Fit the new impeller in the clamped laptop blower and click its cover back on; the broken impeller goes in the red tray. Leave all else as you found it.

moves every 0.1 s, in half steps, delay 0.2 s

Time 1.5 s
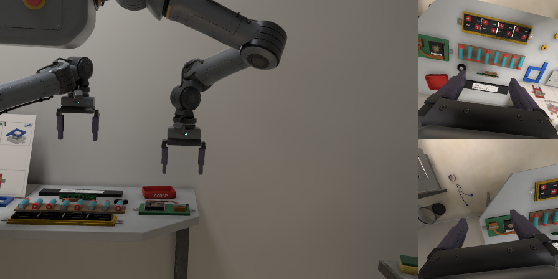C508 R482581609500600500400500493094e530489558 L399564636501600500400501493094e344537570

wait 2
Le490498512
Le483496520
Le485496518
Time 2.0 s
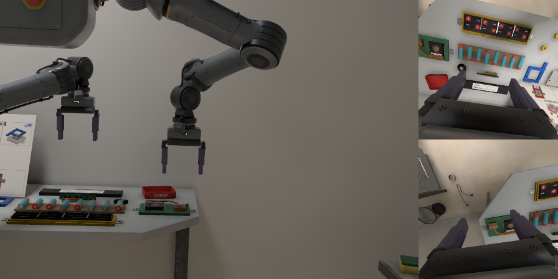C508 R482581609500600500400500493094e530489558 L399564636501600500400501493094e344537570

hold
hold
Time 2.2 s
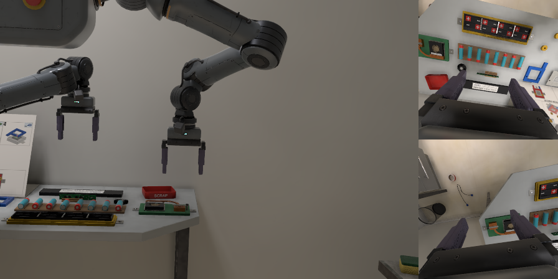C508 R482581609500600500400500493094e530489558 L399564636501600500400501493094e342537573

hold
B502496498
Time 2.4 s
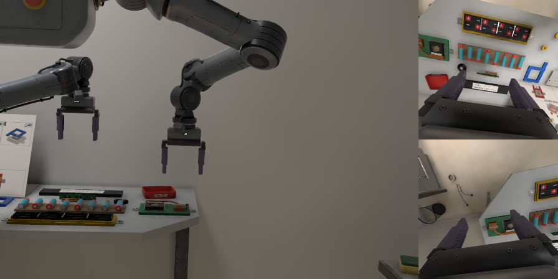C508 R482581609500600500400500493094e530489558 L399564636501600500400501493094e341536574

B507485492
B513472485
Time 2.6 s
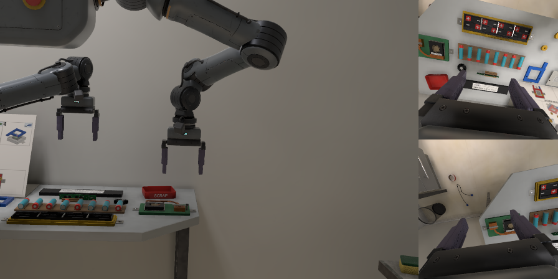C508 R482581609500600500400500493094e530489558 L399564636501600500400501493094e341536574

B518461479
B521453474
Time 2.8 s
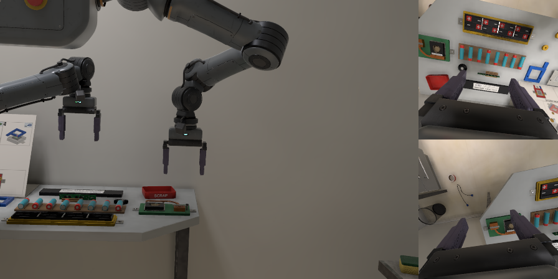C508 R484581609500600500400500494094e533489558 L402564637500600500400500494094e344536576

B523447471
B524446471
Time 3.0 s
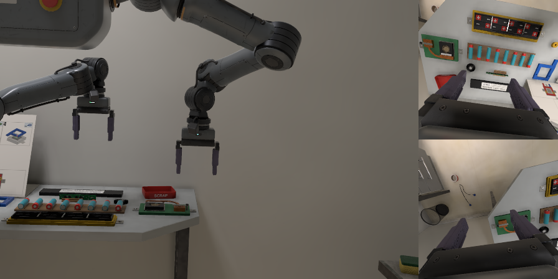C508 R495581611500600500400500497094e541489558 L414564641501600500400501497094e353536581

B523449473
B520455476
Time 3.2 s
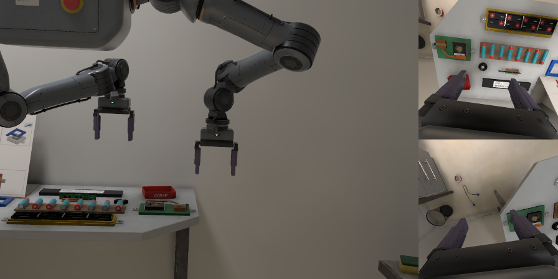C508 R510581612500600500400500502094e553489557 L430564646501600500400501501094e366536589

B516464480
B511476486
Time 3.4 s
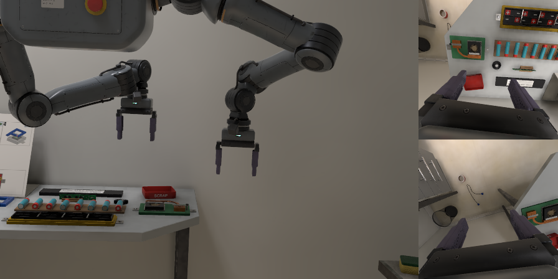C508 R525581613500600500400500506094e565489556 L446564650501600500400501506094e380536596

B505489494
hold
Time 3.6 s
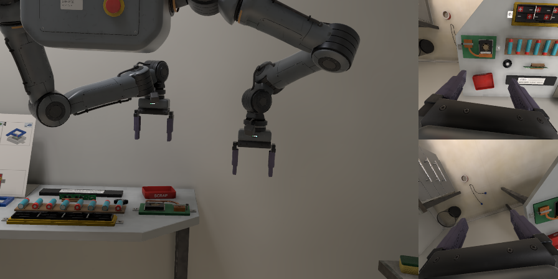C508 R536581613500600500400500509094e574489555 L458564653501600500400501509094e390536601

hold
hold
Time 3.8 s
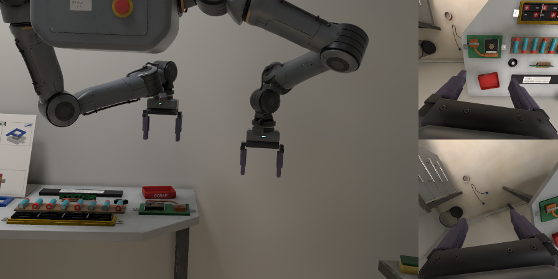C508 R540581613500600500401500511094e577489555 L463564654501600500401501510094e394536603

hold
hold
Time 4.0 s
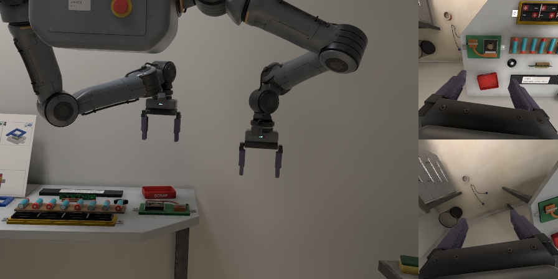C508 R538581613500600500401500510094e577489555 L461564653500600500401500510094e393536602

hold
R485510508500498500467e494518510 L499518492500498500480
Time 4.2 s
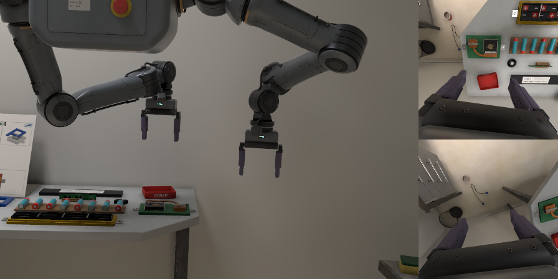C508 R539581613500600500401500510094e577489555 L462564653501600500401501510094e393536602

R469520518500496500500e487536525 L499538483500494500500
R450530528500492500500e480548543 L497558476500492500500
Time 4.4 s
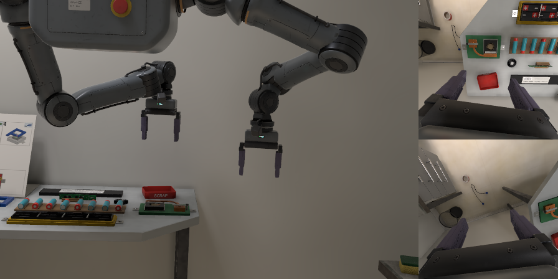C508 R538581613500600500401500510094e577489555 L462564653501600500401501510094e393536602

R439538535500490500500e474550556 L499570470500490500500
R431542539500490500500e469550565 L498582465500486500500
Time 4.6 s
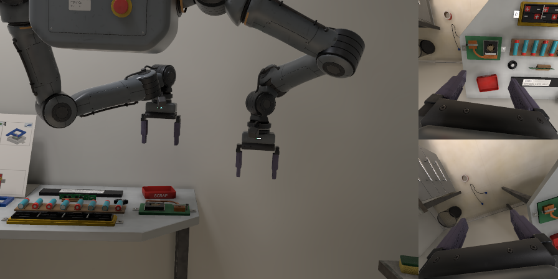C508 R535583615500600500400500509094e576493557 L461568652500600500400500508094e392537600

R427544540500488500500e465546570 L497592463500486500500
R434542538500488500500e467538567 L497594466500486500500
